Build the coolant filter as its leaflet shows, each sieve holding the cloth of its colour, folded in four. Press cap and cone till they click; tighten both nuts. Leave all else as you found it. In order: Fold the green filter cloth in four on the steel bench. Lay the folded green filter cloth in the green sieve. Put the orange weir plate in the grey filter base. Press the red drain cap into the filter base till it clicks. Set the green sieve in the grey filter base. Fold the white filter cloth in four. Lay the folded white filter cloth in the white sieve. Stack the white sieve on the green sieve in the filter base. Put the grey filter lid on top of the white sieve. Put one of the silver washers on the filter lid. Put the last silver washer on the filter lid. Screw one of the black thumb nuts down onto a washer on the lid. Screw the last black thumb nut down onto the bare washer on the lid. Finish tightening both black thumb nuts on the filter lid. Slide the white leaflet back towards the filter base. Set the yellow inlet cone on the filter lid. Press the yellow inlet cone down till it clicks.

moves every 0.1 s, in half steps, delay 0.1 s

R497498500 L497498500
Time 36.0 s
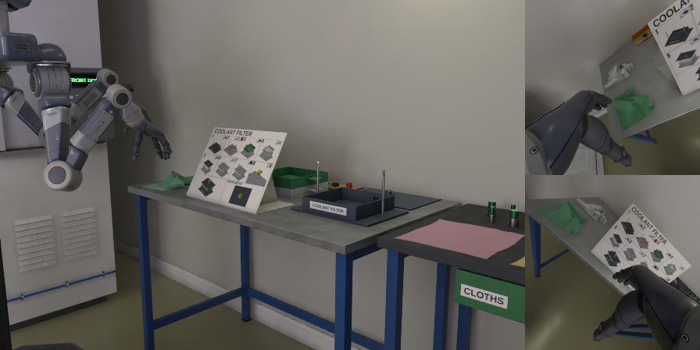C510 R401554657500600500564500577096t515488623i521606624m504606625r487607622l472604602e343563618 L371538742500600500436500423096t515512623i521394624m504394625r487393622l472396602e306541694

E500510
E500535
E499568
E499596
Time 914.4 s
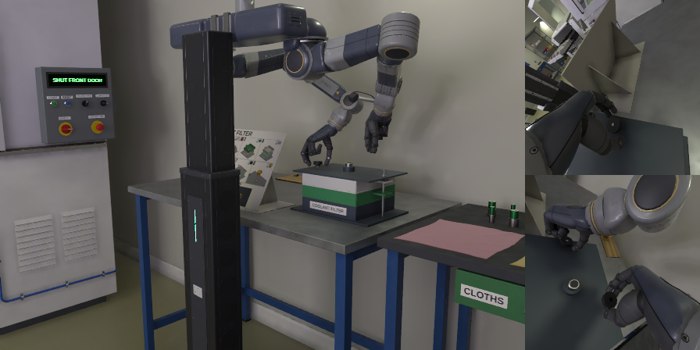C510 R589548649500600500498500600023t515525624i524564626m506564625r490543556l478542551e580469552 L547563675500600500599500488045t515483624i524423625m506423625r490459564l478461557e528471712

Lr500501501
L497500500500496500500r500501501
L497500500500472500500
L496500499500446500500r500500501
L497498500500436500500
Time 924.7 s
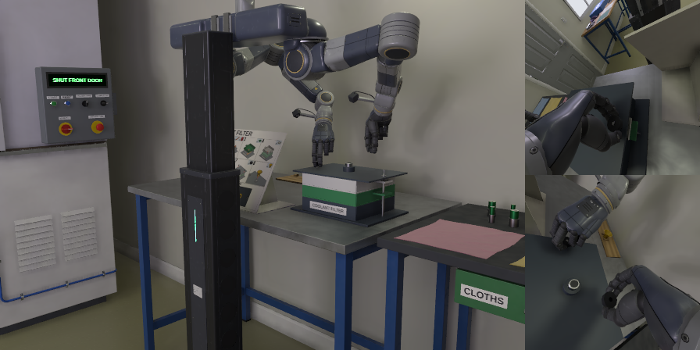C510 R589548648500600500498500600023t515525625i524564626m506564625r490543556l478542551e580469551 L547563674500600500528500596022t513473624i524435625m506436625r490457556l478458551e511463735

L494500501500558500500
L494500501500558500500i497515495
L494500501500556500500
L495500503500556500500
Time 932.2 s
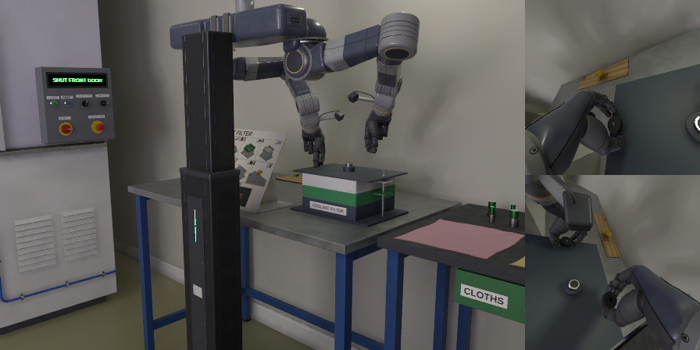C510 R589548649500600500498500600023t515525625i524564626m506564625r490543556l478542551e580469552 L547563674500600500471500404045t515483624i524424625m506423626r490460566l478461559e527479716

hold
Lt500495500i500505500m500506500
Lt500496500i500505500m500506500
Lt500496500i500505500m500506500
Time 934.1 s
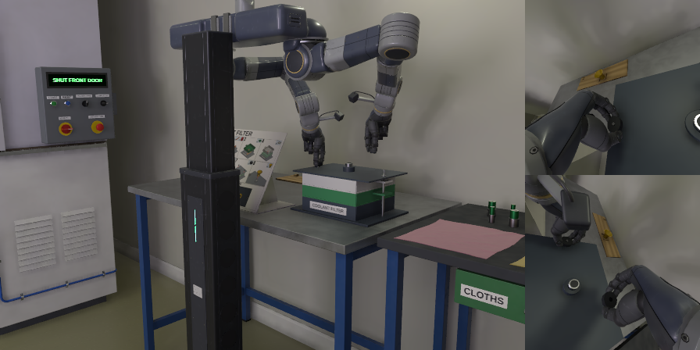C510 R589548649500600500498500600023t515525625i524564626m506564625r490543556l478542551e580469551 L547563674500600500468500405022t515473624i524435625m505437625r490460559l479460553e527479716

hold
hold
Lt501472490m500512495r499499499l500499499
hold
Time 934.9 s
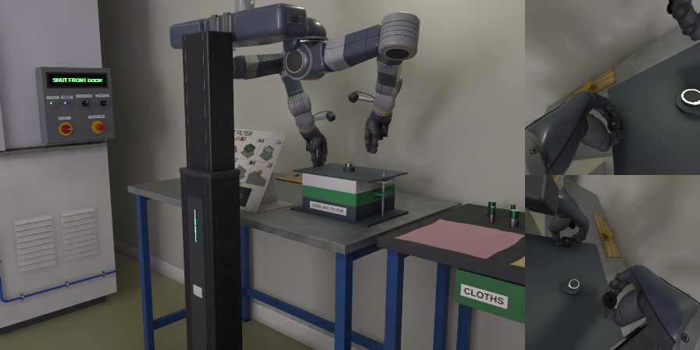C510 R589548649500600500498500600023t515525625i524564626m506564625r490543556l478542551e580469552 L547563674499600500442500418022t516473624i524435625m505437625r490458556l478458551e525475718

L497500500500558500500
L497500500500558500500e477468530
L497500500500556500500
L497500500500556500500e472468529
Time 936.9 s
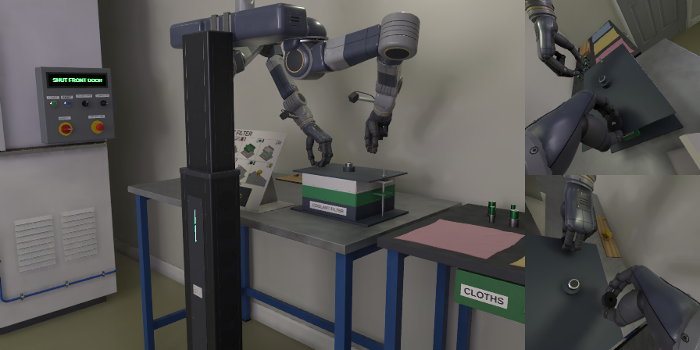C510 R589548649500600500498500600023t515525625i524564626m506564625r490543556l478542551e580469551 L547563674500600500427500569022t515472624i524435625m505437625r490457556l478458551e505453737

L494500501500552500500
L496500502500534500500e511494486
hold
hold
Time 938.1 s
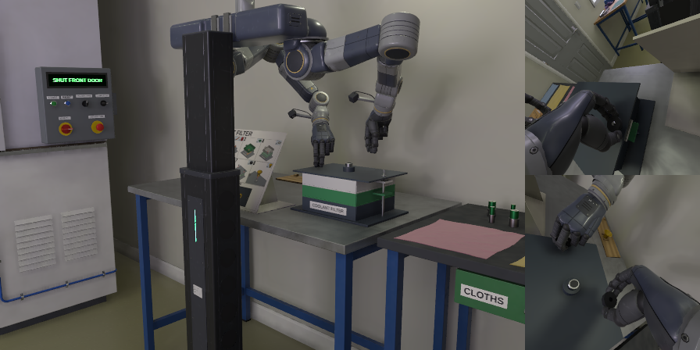C510 R589548649500600500498500600023t515525625i524564626m506564625r490543556l478542551e580469551 L547563674500600499506501600022t514472624i524435625m505436626r490457556l478458551e508458736

L496500502502558501500e523540490
L496500502502558501500
L496500502500552500500
L496498502500532500500
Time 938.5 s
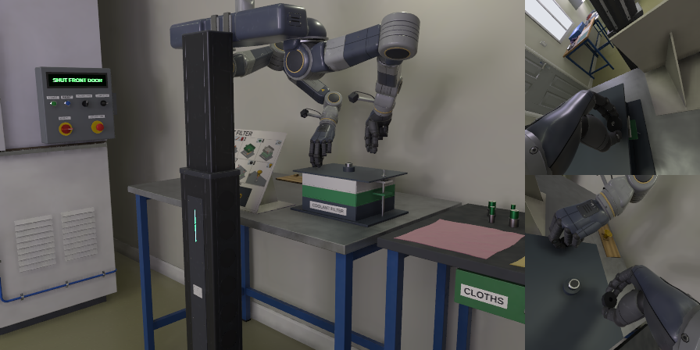C510 R589548648500600500498500600023t515525625i524564626m506564625r490543556l478542551e580469551 L547563674499600500548501588022t514472624i524435625m505436626r490457556l478458551e513466734

hold
Lt504474490
hold
L496500502501504498500
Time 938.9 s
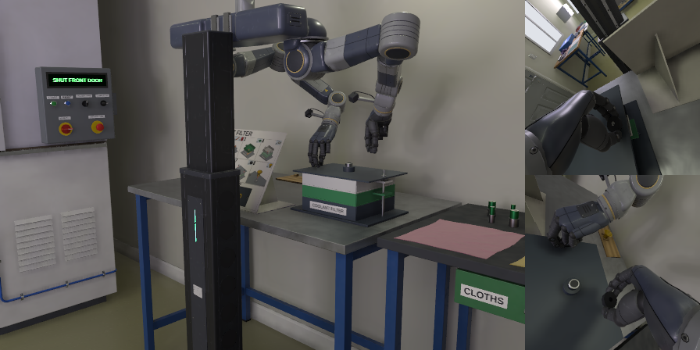C510 R589548649500600500498500600023t515525625i524564626m506564625r490543556l478542551e580469552 L547563674499600499556501583022t514472624i524435625m505436626r490457556l478458551e516468731

L496500502501524498500
L496498502500546500500
L496498502500556500500
L496500502500558500500
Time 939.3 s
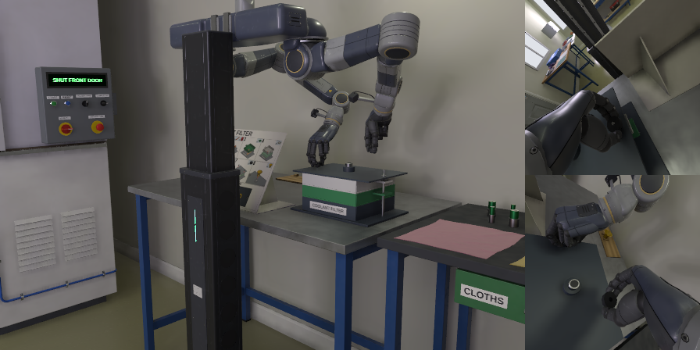C510 R589548648500600500498500600023t515525625i524564626m506564625r490543556l478542551e580469552 L547563674500600499574501567022t514472624i524435625m505436626r490457556l478458551e519469728

L496500502500558500500
L496498502501558498500e522520469
L496498502501556498500
L496500502500556500500
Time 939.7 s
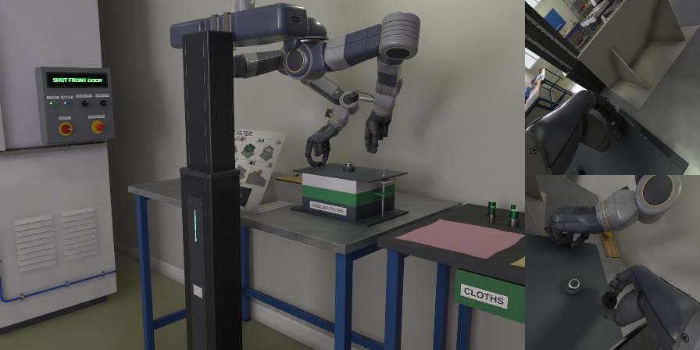C510 R589548648500600500498500600023t515525625i524564626m506564625r490543556l478542551e580468552 L547563674500600499596500529022t514473624i524435625m505437626r490457556l478458551e524472721

L496498502500558500500
L496498502501554498500
L496498502501534498500
hold
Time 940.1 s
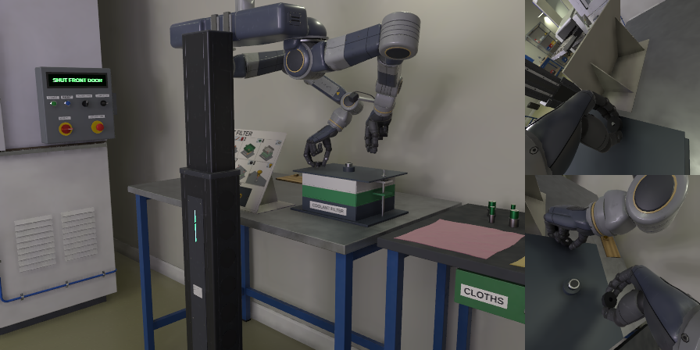C510 R589548648500600500498500600023t515525625i524564626m506564625r490543556l478542551e580468552 L547563674499600500599501488022t515473624i524435625m505437626r490457556l478458551e528472712

L498498503
hold
Lt503479494i498511497m500510496
Lt501493499i499504499m500504499
Lt500501500i500499500m500499500
Lt500502500i501498500m500498500
Lt500502500i500497500m500497500
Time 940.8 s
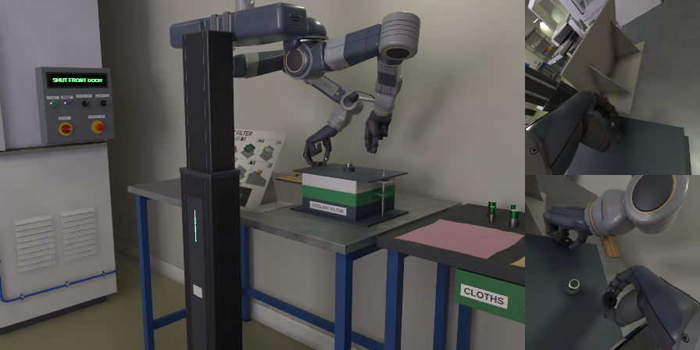C510 R589548648500600500498500600023t515525625i524564626m506564625r490543556l478542551e580468552 L547563674499600500599501487024t514475624i523435625m505436626r490457556l478458551e528472712

Lt500503500i500496500m500496500
Lt501509500i500490500m501487499r500502503l501502502
Lt501507500i500492500m501486499r500501503l500501503
Lm501492499r500502507l501502506
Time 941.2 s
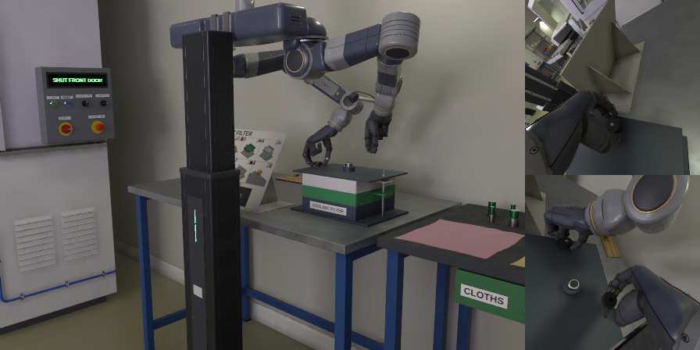C510 R589548649500600500498500600023t515525625i524564626m506564625r490543556l478542551e580468552 L547563675500600500599500488034t514479624i523429625m505430626r490457557l478459551e528472712

Lt500501500i500498500m501499500r500500504l500501505
Lr500501503l500501502
Lr500500502l500500502
Lr500500502
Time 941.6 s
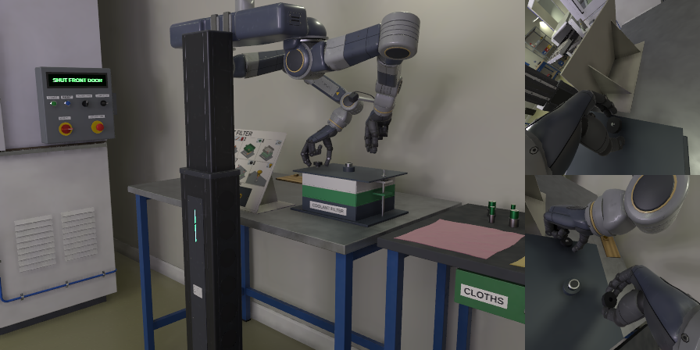C510 R589548649500600500498500600023t515525625i524564626m506564625r490543556l478542551e580468552 L547563675500600500599500488045t515484624i523424625m506423625r490459564l478461558e528472712

Lr500500502
Lr500500502l500500501
L496500499500496500500l500500501
L496500499500472500500r500501501
L497500500500446500500
L499498502500436500500
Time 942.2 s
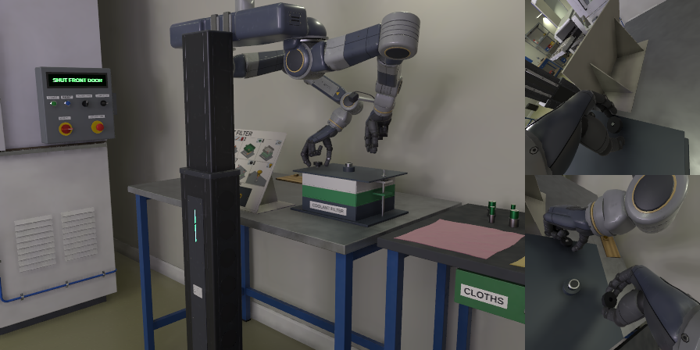C510 R589548648500600500498500600023t515525625i524564626m506564625r490543556l478542551e580468552 L547563674499600500600501497045t515484624i523424625m506423625r490459566l478461559e527472714

L496498502500434500500
L496500502500434500500
L497500500500434500500e471494543
L496498499498436499500
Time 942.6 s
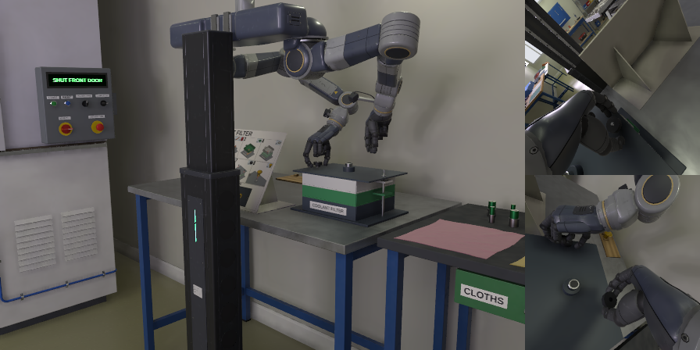C510 R589548649500600500498500600023t515525625i524564626m506564625r490543556l478542551e580468552 L547563675499600500589501545045t515484624i523424625m506423625r490460566l478461559e522473724

L497498500498436499500
L497498500500434500500
L497498500500434500500
L497498500500436500500
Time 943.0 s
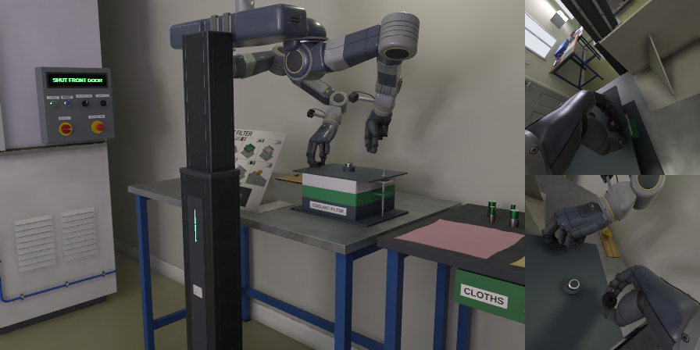C510 R589548649500600500498500600023t515525625i524564626m506564625r490543556l478542551e580469551 L547563674499600500556500583045t515484624i523424625m506423625r490460566l478461559e515471733

L497500500500436500500
L496500499498434499500
L496498499500434497500
L497498500501436498500
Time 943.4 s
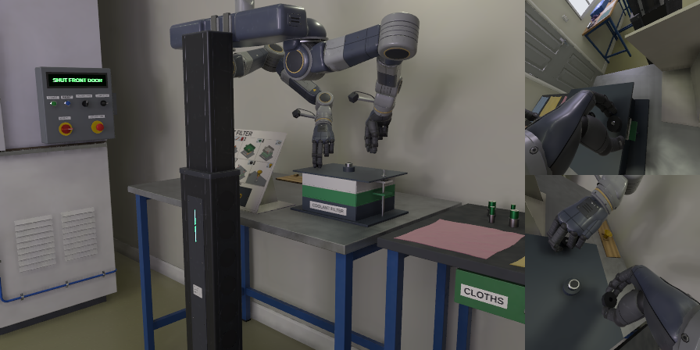C510 R589548649500600500498500600023t515525625i524564626m506564625r490543556l478542551e580469551 L547563674499600500510500600045t515484624i523424625m506423625r490460566l478461559e506467740

L497498500500436500500
L497498500500434500500
L497500500500434500500
L498500499500434500500
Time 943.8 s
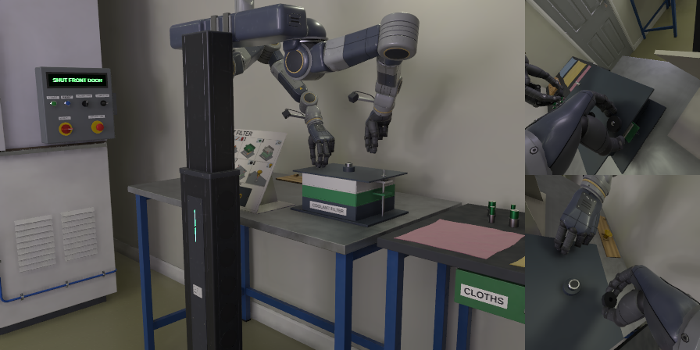C510 R589548649500600500498500600023t515525625i524564626m506564625r490543556l478542551e580469551 L547563675499600500460500592045t515484624i523424625m506423625r490460566l478461559e503458741

L498498499501434498500
L498498499500436497500
L498498499500436497500e530480455
L499498502501434498500e527498468
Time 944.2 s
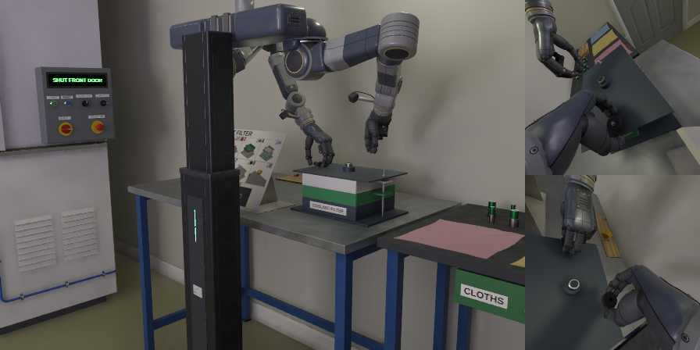C510 R589548649500600500498500600023t515525625i524564626m506564625r490543556l478542551e580469551 L547563674499600499421500561045t515484624i523424625m506423625r490460566l478461559e508448730

L498500503503434500500e523516487
L497500500502436501500e519538502
L497500500502436501500e517556514
L497500500501434498500e518574519
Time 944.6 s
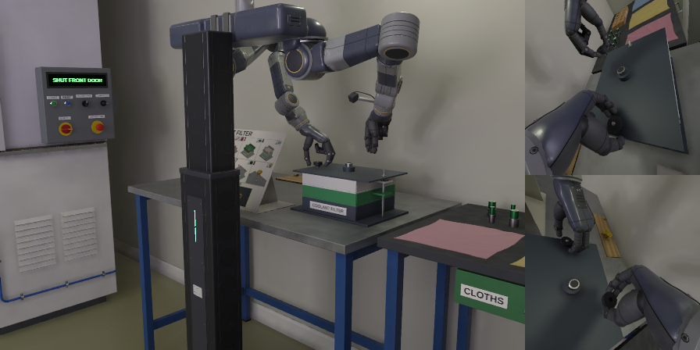C510 R589548649500600500498500600023t515525625i524564626m506564625r490543556l478542551e580469552 L547563674500600499401500516045t515484624i523424625m506423625r490460566l478461559e513451727

L497500500500434500500e520574510
L497500500502434501500
L497500500503434500500
L498500499501436498500e531540466
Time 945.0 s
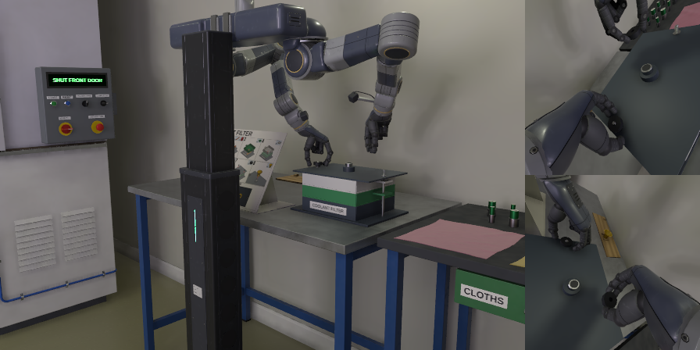C510 R589548649500600500498500600023t515525625i524564626m506564625r490543556l478542551e580469551 L547563675499600499406499466045t515484624i524424625m506423625r490460566l478461559e518465728

L498500499500436500500
L498500499500434500500e526530464
L499498502502434501500
L499498502502434501500
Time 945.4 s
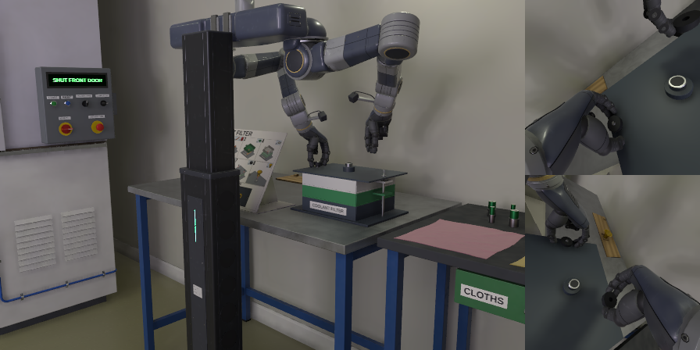C510 R589548649500600500498500600023t515525625i524564626m506564625r490543556l478542551e580469551 L547563674500600499434499425045t515484624i523424625m506423625r490460566l478461559e524474721

L497500500500440500500e514522473
L496500499501464498500
L497498500501488498500
hold
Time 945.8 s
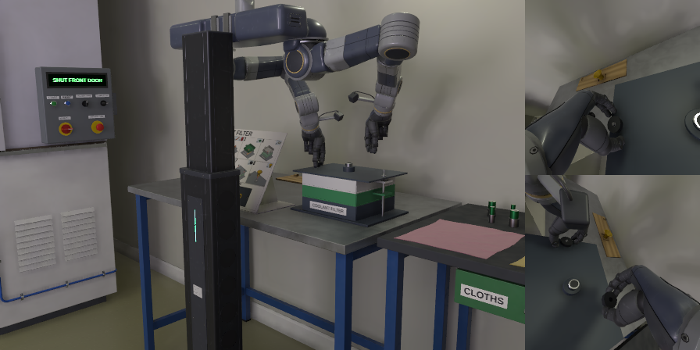C510 R589548649500600500498500600023t515525625i524564626m506564625r490543556l478542551e580469552 L547563674500600500470500405045t515484624i523424625m506423625r490460566l478461559e527478716

hold
hold
Lt500496500i500504500m500504500
Lt500495500m500505500
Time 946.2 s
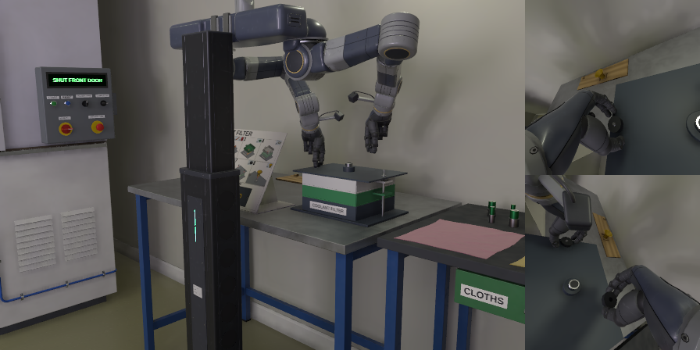C510 R589548649500600500498500600023t515525625i524564626m506564625r490543556l478542551e580469551 L547563675500600500471500404044t515483624i524424625m506424625r490460566l478461559e527478716

Lt500495500i500505500m500505500
Lt500496500i500504500m500505500
Lt500496500i500504500m500505500
Lt500496500i500504500m500505500
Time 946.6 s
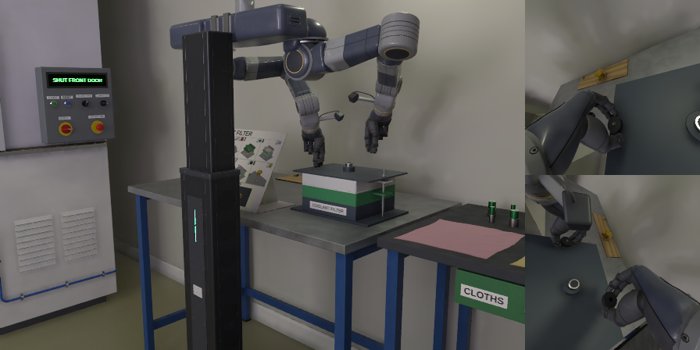C510 R589548649500600500498500600023t515525625i524564626m506564625r490543556l478542551e580469551 L547563674500600500471500404034t515478624i523429625m506430625r490460566l478461559e527478716

Lt500496500i500504500m500505500
Lt500496500i500504500m500505500
Lt500501500i500504500m500505500
Lt500495499i500502500m500502499
Lt501484496i499506498m500506497r500500498l501500498
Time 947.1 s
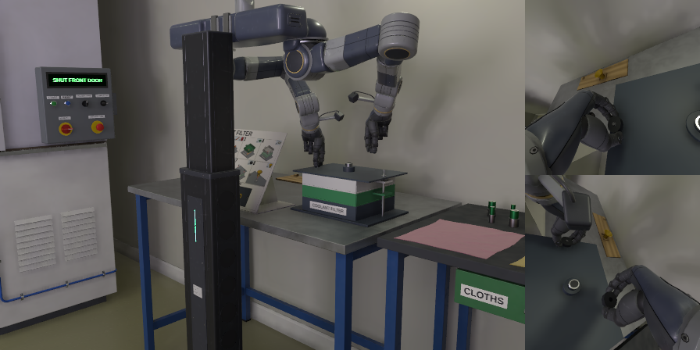C510 R589548649500600500498500600023t515525625i524564626m506564625r490543556l478542551e580469551 L547563675500600500471500404026t515476625i524434626m506435626r490460566l478461559e527478716

Lt503473491i498511496m499510495r500500497
Lt503471490i498513496m499512495l501500497
Lt503472490i498514496m499513495r500500497
Lr500500497l501500498
Ll500500498
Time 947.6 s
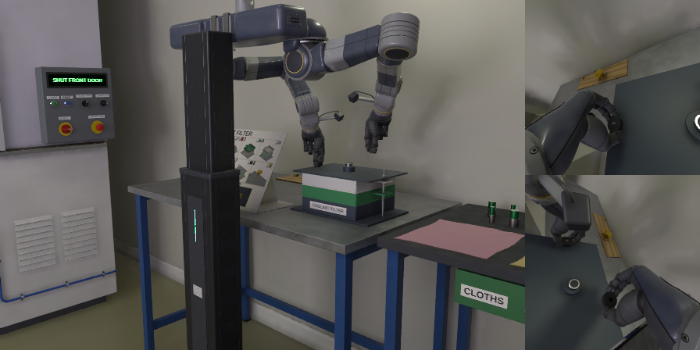C510 R589548648500600500498500600023t515525625i524564626m506564625r490543556l478542551e580469551 L547563674500600500471500404022t515473624i523434625m506436625r490460563l479461556e527479716

Lr500500497l500500498
L497498500500502500500
L497500500500516500500r500499497l500499498e499490502
L497500500500528500500
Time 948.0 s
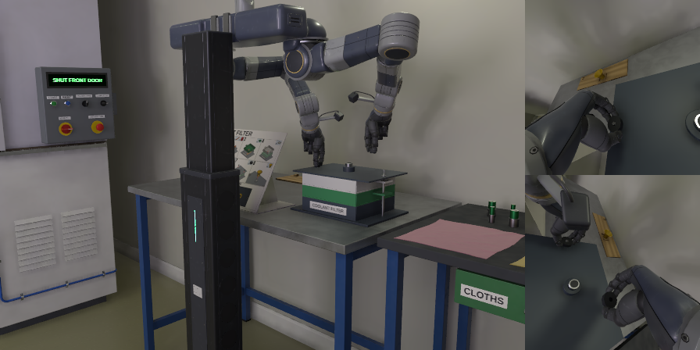C510 R589548649500600500498500600023t515525625i524564626m506564625r490543556l478542551e580469551 L547563674500600500469500405022t515473624i523434625m506437625r490460559l479460554e527478716

L497500500500520500500
Lt502473490r499499498l500499498
hold
hold
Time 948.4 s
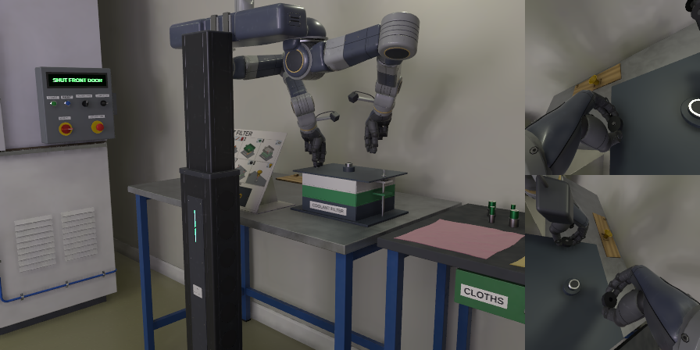C510 R589548649500600500498500600023t515525625i524564626m506564625r490543556l478542551e580469552 L547563674500600500458500409022t515473624i523434625m506437625r490459557l478459552e526476717

L497500500500524500500r500498499e496484505
L497500500500548500500
L497500500498556499500
L497500500498558499500e481472528
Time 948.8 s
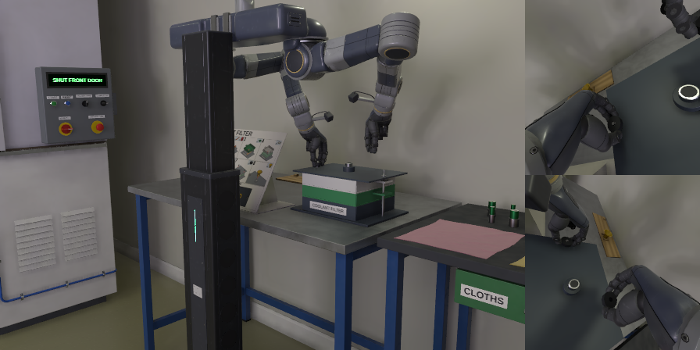C510 R589548649500600500498500600023t515525625i524564626m506564625r490543556l478542551e580469552 L547563674500600500438500422022t515473624i523434625m505437625r490457556l478459551e525474718

L497500500500558500500
L497500500500556500500e477468526
L497500500500556500500
L497500500500554500500
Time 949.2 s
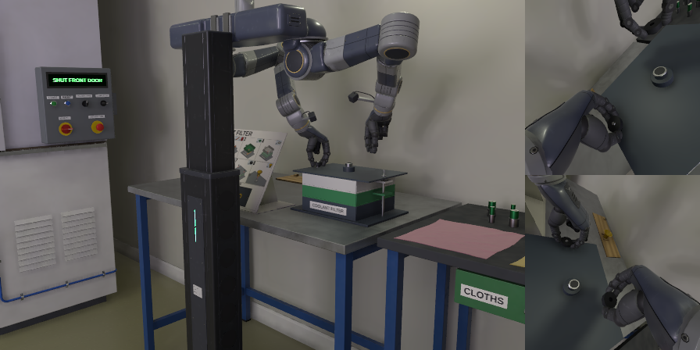C510 R589548649500600500498500600023t515525625i524564626m506564625r490543556l478542551e580469551 L547563675500600500410500455022t515473624i523434625m505437625r490457556l478459551e521467724

L497498500500532500500e478494528
L496500499498510499500
hold
L496500499499500502500
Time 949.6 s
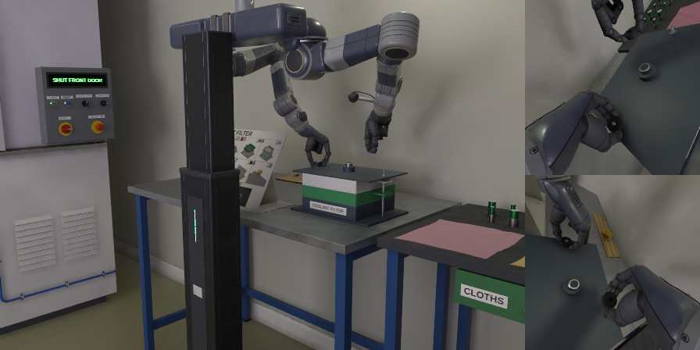C510 R589548649500600500498500600023t515525625i524564626m506564625r490543556l478542551e580469551 L547563675500600500403500474022t515472624i523434625m505437625r490457556l478459551e517465730

hold
hold
L496500499500524500500e481502521
L497500500500548500500e461496543
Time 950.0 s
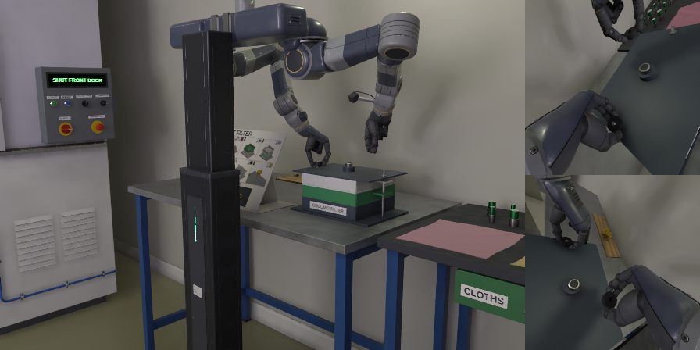C510 R589548649500600500498500600023t515525625i524564626m506564625r490543556l478542551e580469551 L547563674500600500403500477022t514472624i523434625m505437625r490457556l478459551e516465730

Rt501516496 L497500500498556499500
L496500499498558499500e459482534
L496500499500558500500t502474491i499515495e462482529
L496498499500556500500
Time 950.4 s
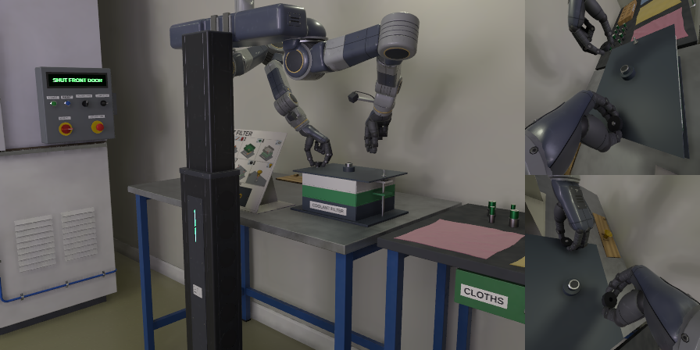C510 R589548649500600500498500600023t514525625i524564626m506564625r490543556l478542551e580469551 L547563675500600500402500520022t514472624i523434625m505437625r490457556l478459551e508462738

L496500499500556500500
L496500499500552500500
L494498501499532502500
L494498501499512502500
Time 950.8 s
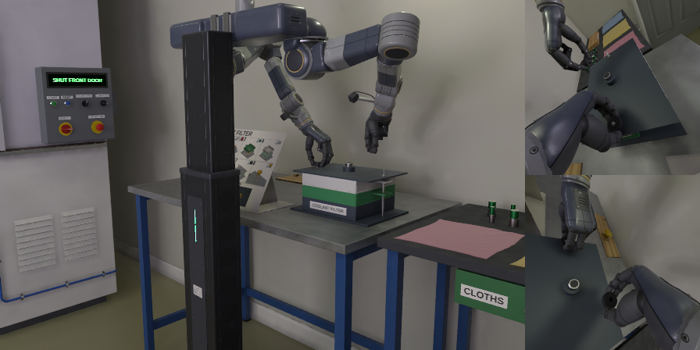C510 R589548649500600500498500600023t514525625i524564626m506564625r490543556l478542551e580469551 L547563674500600500417500556022t513472624i524434625m505436625r490457556l478459551e504456739

hold
hold
L494500501500522500500
Rt503516496 L496500499500546500500t504474491i497515495
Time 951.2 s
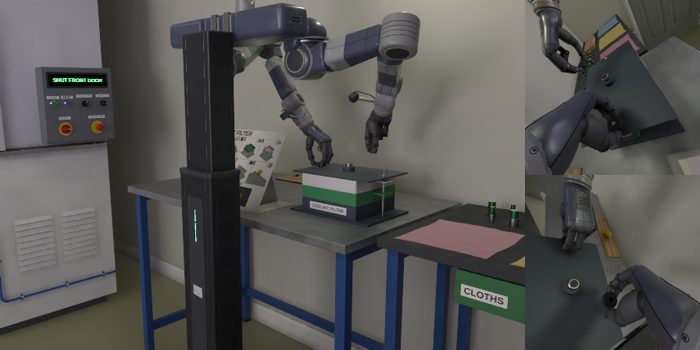C510 R589548649500600500498500600023t514525625i524564626m506564625r490543556l478542551e580469551 L547563674500600500420500560022t513472624i524434625m505436625r490457556l478459551e504455739

L496498499500556500500
L494498501500558500500
L496498499500556500500e515494481
L496498499500556500500e512512494
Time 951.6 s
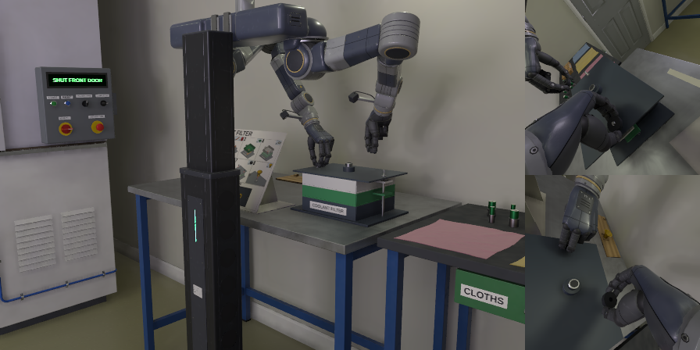C510 R589548649500600500498500600023t515525625i524564626m506564625r490543556l478542551e580469551 L547563674500600500452500588022t513472624i523434625m505436625r490457556l478459551e507450734

L494498501499558502500e509524505
L494500501499552502500e508532509
L494500501500532500500t505474491i498516495
hold
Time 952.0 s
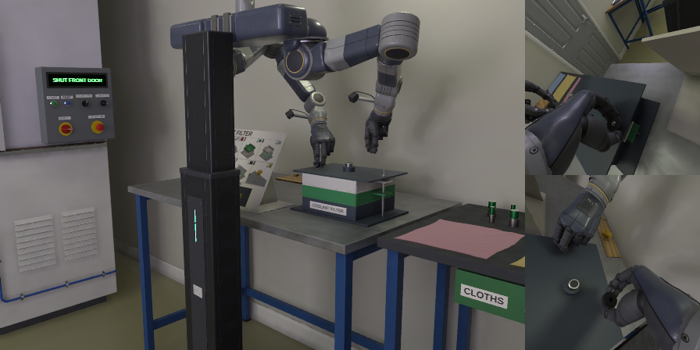C510 R589548649500600500498500600023t515525625i524564626m506564625r490543556l478542551e580469551 L547563674500600499489501599022t513472624i523434625m505436625r490457556l478459551e509454734

hold
hold
L494498501500524500500e504524508
L494498501500550500500e507548513
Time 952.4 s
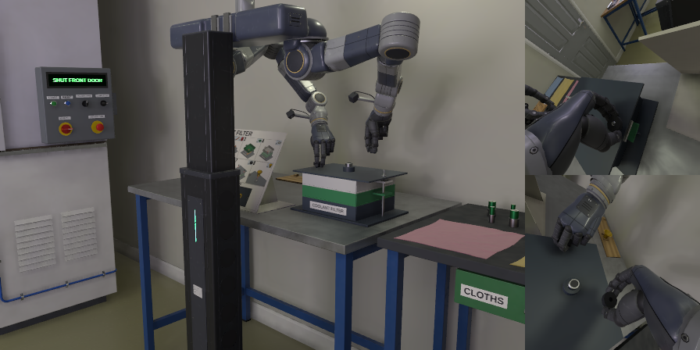C510 R589548648500600500498500600023t515525625i524564626m506564625r490543556l478542551e580469551 L547563674500600500494500600022t514472624i523434625m505436625r490457556l478459551e509455734

L494498501500558500500e511552509
L494500501500558500500
L496500502500556500500
L496498502500558500500
